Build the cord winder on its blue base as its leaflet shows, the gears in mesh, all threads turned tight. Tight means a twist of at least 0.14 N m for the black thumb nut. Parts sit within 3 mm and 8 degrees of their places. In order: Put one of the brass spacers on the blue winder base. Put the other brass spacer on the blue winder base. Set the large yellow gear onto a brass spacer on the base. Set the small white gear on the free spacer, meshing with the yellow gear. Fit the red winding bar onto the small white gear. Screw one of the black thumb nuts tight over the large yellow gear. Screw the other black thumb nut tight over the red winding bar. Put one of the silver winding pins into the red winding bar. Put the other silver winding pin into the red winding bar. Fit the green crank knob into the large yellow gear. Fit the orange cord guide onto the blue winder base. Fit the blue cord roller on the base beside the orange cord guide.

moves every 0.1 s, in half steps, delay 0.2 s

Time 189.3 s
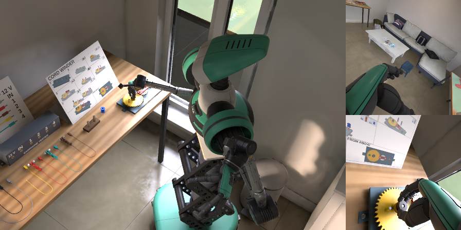C546 R471884663499600500472500596015t512532624i524559624m506565625r490542556l478542551e564842629 L541757418417553485473485595096t515512623i521394624m504394625r487393622l472396602e608805439

R506500504499526498500
R506500504499522498500
R506500504501514497500t513528488m499482492
hold
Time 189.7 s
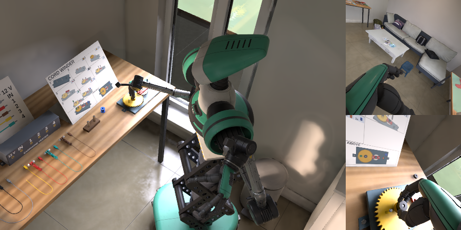C546 R471884663500600500487500599015t512532623i524559624m506566625r490543556l478542551e560844626 L541757418417553485473485595096t515512623i521394624m504394625r487393622l472396602e608805439

R506500504500504500500
hold
hold
Rt507514496i498496499m500491497
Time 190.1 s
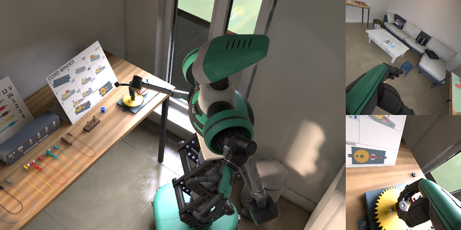C546 R471884663499600500489500599016t512532624i525559624m506566625r490543556l478542551e560844626 L541757418417553485473485595096t515512623i521394624m504394625r487393622l472396602e608805439

Rt499500500i500499500m500499500
Rt500499500i500501500m500501500
Rt501499500i500502500m500502500
Rt501499500i500502500m500503500
Rt501499500i500502500m500503500
Rt502491500i500510500m500508500r500499502l501498502
